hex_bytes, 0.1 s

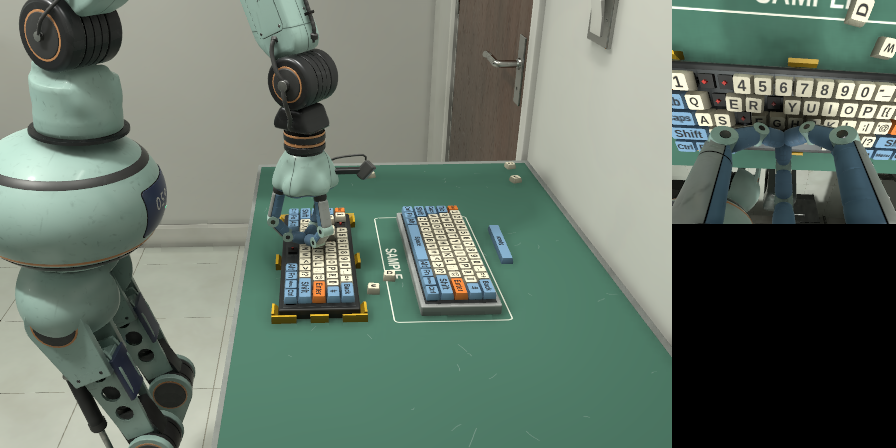R -46 501 975, 0 100 0, -42 0 -91, 0, tips 0 -7 132, 7 3 132, -6 3 132. Base. Camera 540, 0 43 90, 100 0 0

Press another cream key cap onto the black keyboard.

86F73E7C67EA7D268ECF180079F80486383480579A83E805800800800
